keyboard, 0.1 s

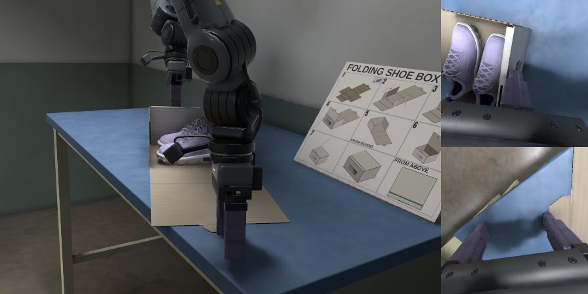R 29 308 603, 3 99 -12, -11 12 99, 92. L -118 218 1215, 5 94 -33, -15 34 93, 0. Base. Camera 328, 1 26 97, 100 -5 0

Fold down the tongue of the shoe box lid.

R> r1 w1 j1
